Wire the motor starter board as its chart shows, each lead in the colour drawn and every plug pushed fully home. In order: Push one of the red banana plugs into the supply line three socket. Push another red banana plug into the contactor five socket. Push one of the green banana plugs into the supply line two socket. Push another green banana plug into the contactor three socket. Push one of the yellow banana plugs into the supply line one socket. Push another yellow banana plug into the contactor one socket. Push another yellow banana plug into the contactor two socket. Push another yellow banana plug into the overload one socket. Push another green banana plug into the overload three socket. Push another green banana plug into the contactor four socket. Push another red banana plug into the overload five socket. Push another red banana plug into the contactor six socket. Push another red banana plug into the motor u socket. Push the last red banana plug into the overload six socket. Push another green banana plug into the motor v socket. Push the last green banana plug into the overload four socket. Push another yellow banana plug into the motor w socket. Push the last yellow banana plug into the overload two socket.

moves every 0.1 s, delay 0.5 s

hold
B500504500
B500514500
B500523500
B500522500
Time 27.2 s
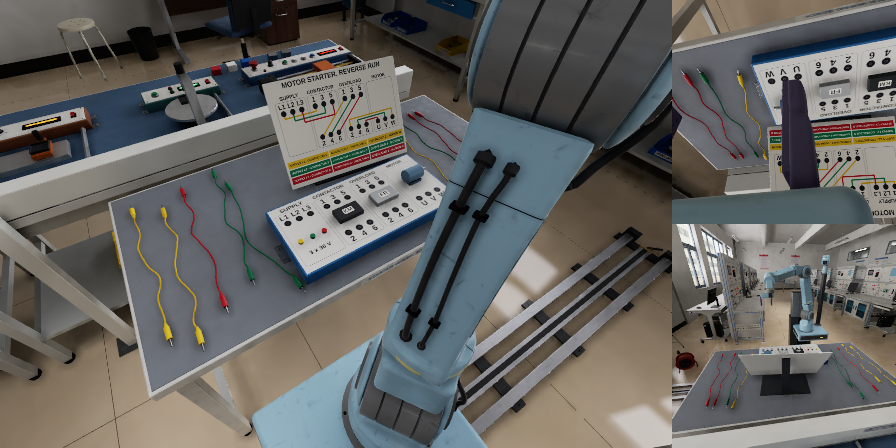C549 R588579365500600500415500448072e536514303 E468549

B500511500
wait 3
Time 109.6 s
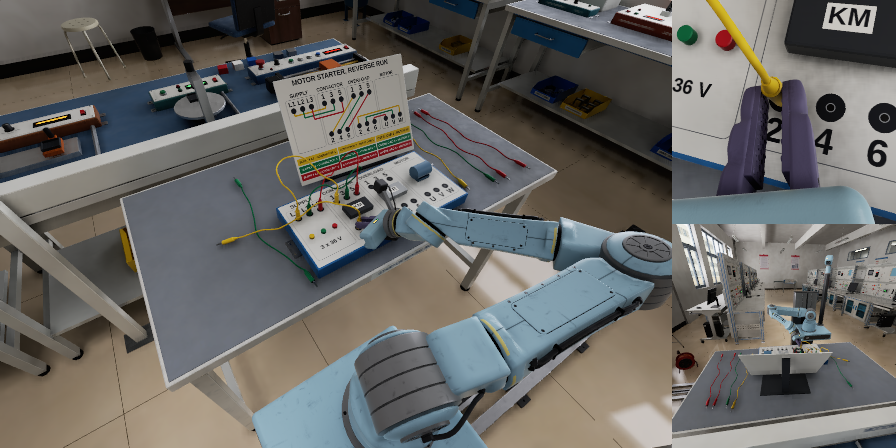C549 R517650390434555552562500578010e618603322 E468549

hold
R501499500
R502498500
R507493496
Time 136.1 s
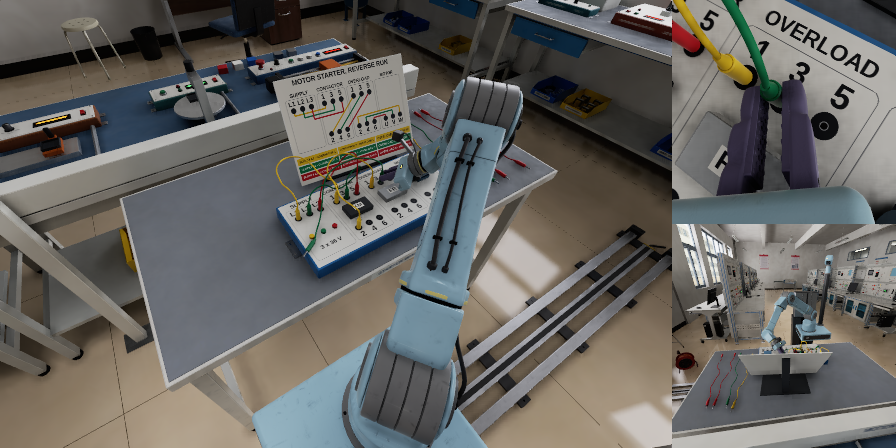C549 R535650434423559526531500595010e556562366 E468549

R500503500
hold
hold
R500504500499501500510
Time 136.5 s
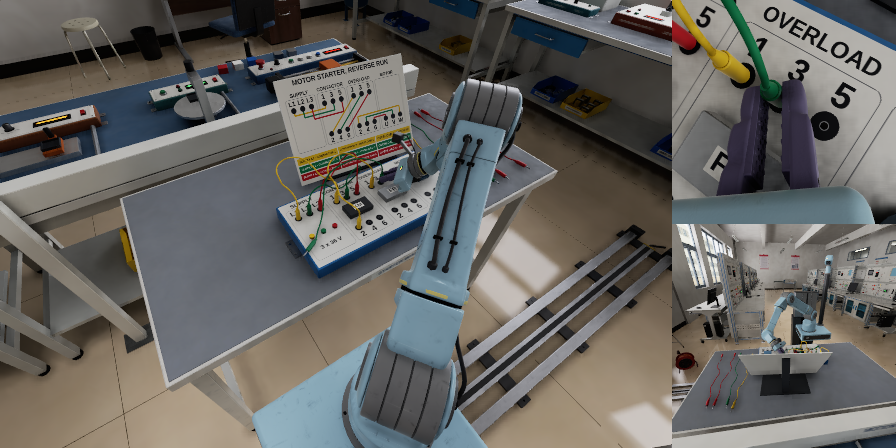C549 R535651433423559526531500595010e557563366 E468549

R500504500499501500508
R500503500500500499500
hold
hold
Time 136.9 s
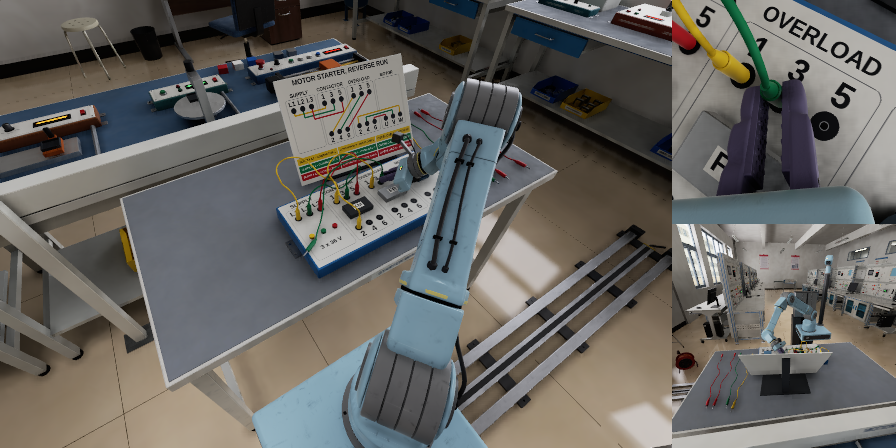C549 R535651434424559526531500595010e557563366 E468549

R501499500
R503498500
R509491498
R515482496
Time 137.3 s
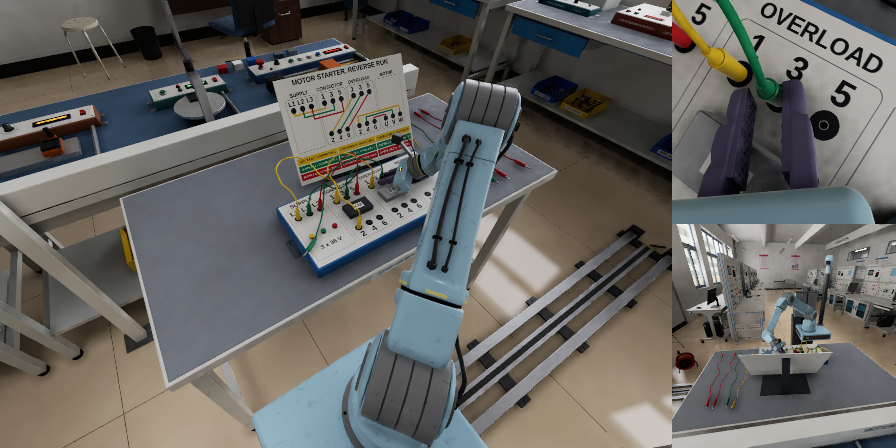C549 R535652434424560526532500595018e557563366 E468549

R519467494499501499500
R520454495499504498500
R516446495498508495500
R513442495496512492505
R506443494494516490500
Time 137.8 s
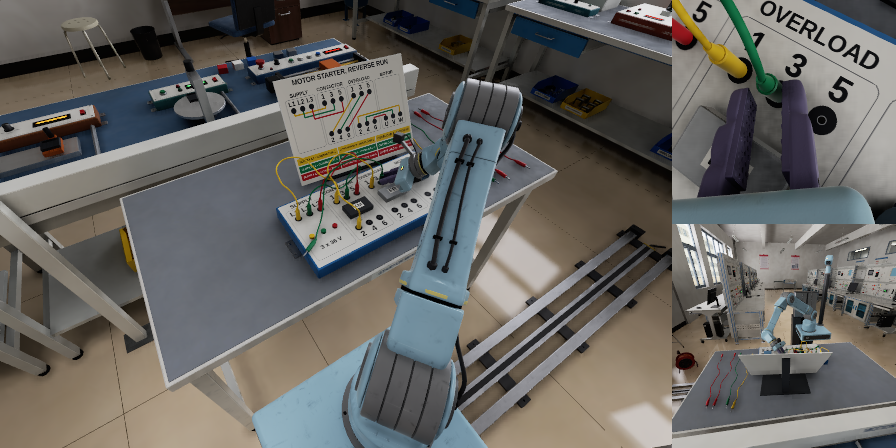C549 R537651433424560526532500595018e557562365 E468549

R502446494493520488500
R497447492491522487500
R491449488490523487500
R484459482489522489500
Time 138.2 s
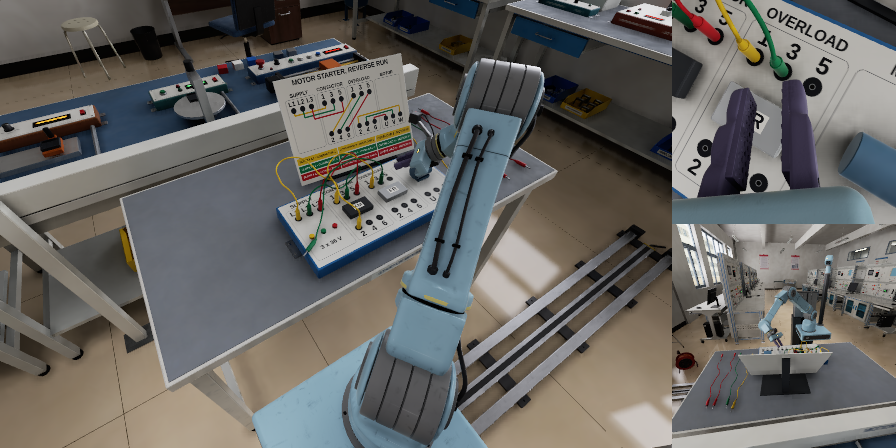C549 R545633431428563529538500592018e555550357 E468549

R476467475489522490500
R471479471488521491500
R467489468487521492500
R465498466486521493500
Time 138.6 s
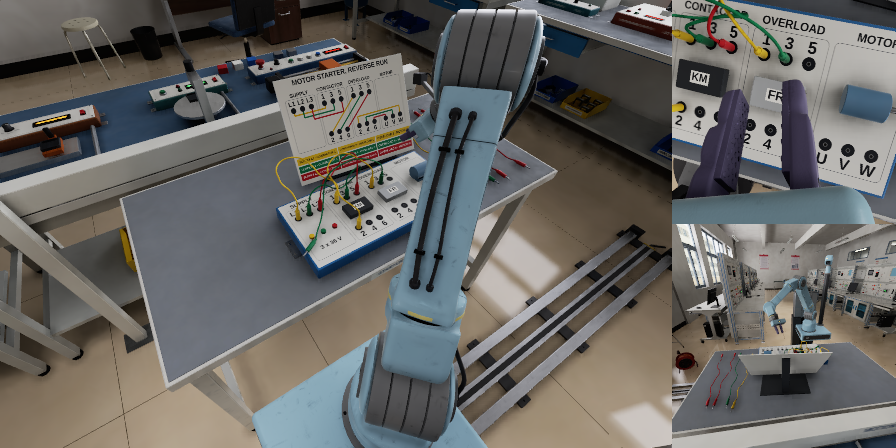C549 R546608428450577539562501578023e539532343 E468549

R464506464485522494500
R464514464484523495500
R464521465483523496500
R466526467483523497500
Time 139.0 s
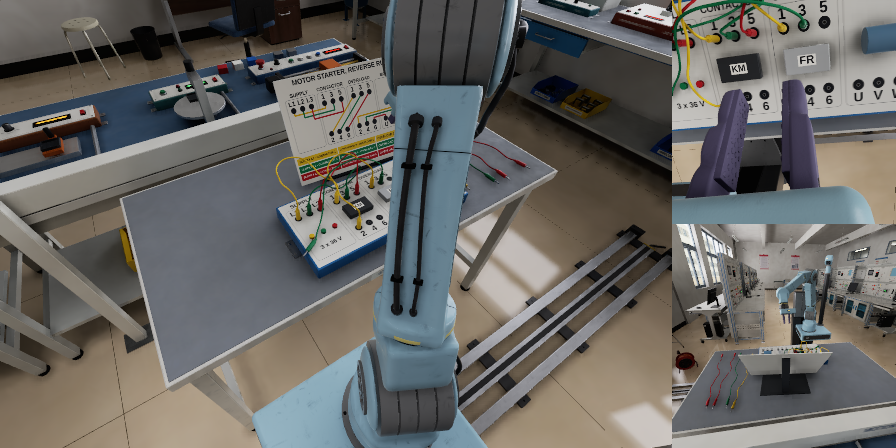C549 R537593418476589538584500554023e523521326 E468549

R468531469483523499500
R470536471484523500500
R473541473484523502500
R476545475484522503500e466517521
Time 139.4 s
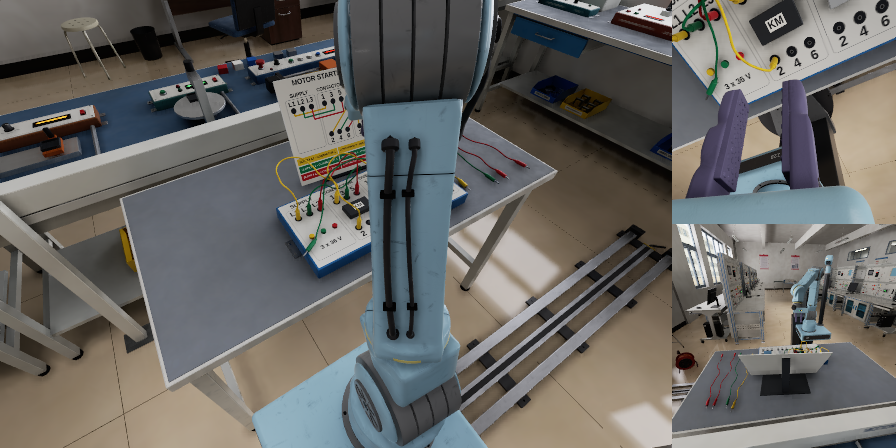C549 R522595403494597523597501523023e513517315 E468549

R479549479487519504500e454524523
R480550482490515504500e449530522
R485548486493510503500e452533520
R489542490497506502500e462530517
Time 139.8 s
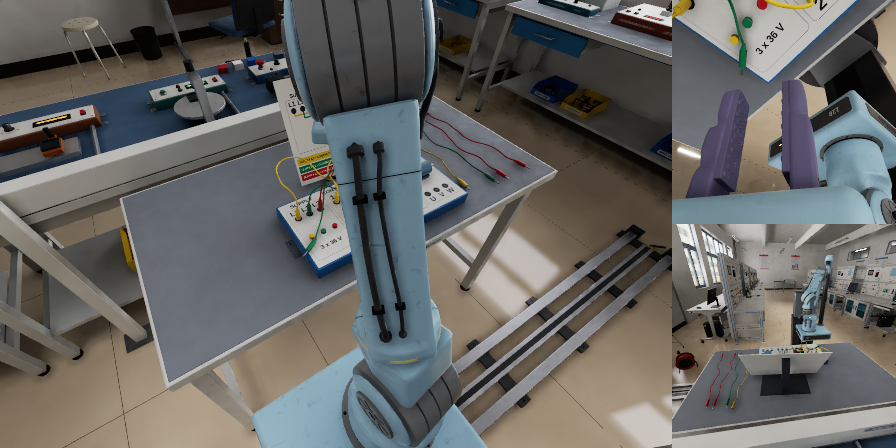C549 R508608390500600500599500489023e504519317 E468549

R493534493499503501500e475522513
R496523495e488513509
R499511498500500500500
hold
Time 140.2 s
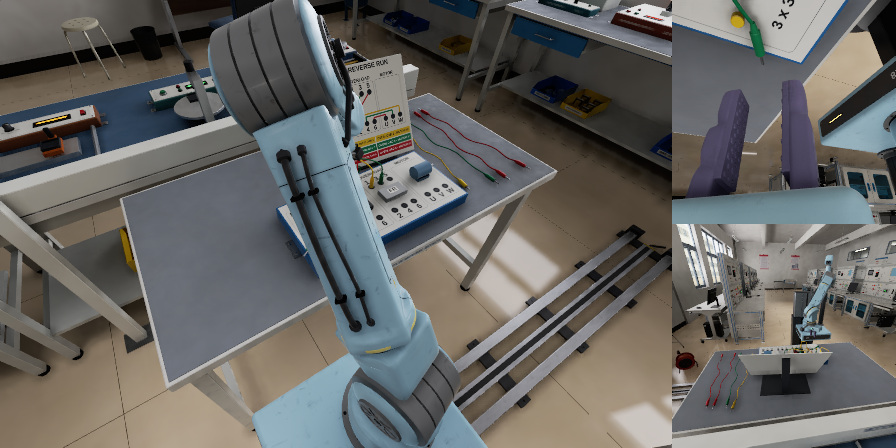C549 R498629380492598481592500461023e486529327 E468549

R500500500
hold
R497502498497500501500
R490507493492502504500
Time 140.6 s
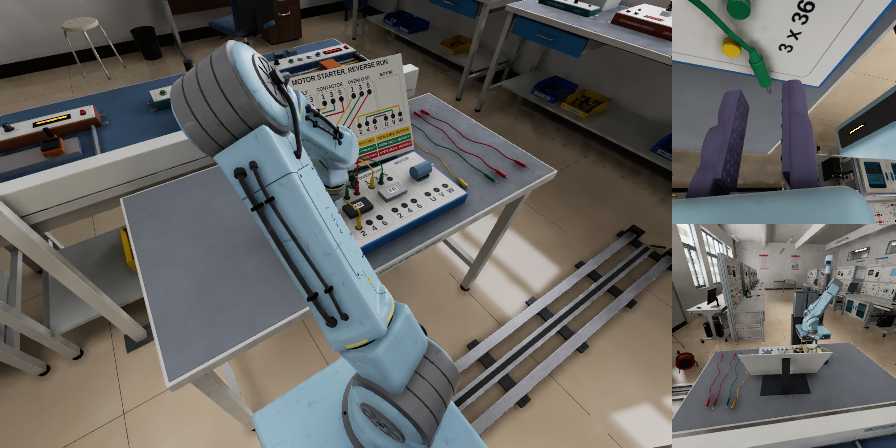C549 R495643377490597478590500456023e474540333 E468549

R485514489487503507500
R486518489485503508500
R490520492487502507500
R493517495492501504500
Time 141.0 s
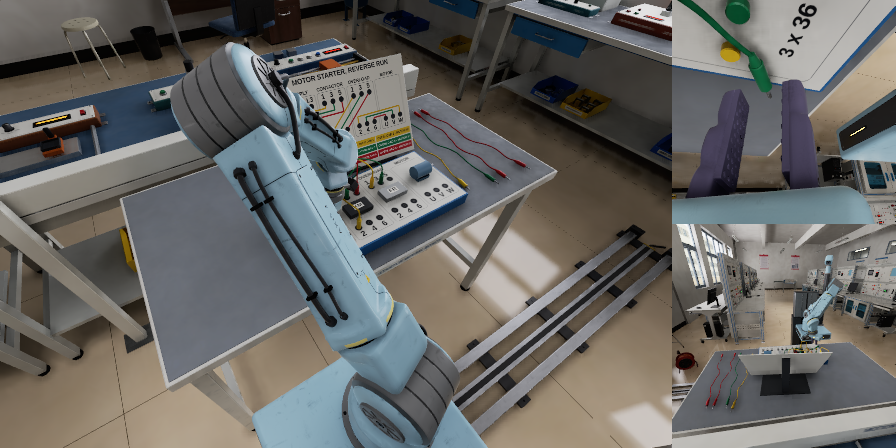C549 R494645376489597478590500456023e474540333 E468549

R496512497
hold
hold
R500502499500500500490
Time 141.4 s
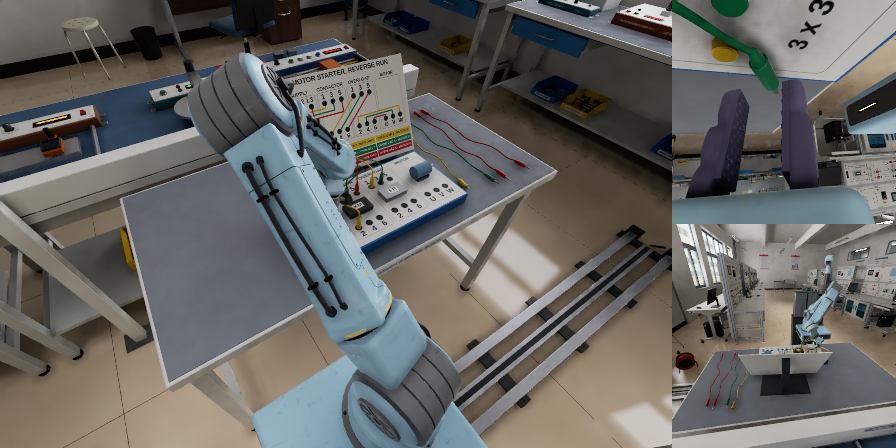C549 R489651372479590461588500453023e474545340 E468549

R500502499500500500476
hold
hold
hold
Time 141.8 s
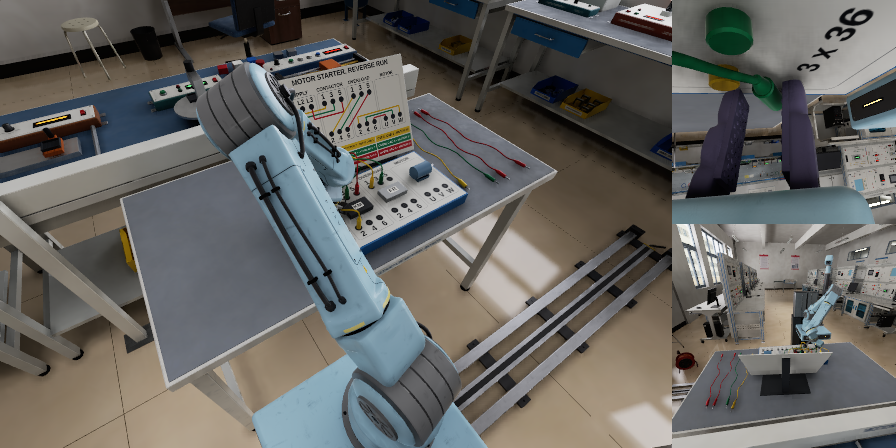C549 R487655371477587457588500452023e474549345 E468549

hold
hold
hold
R501487500
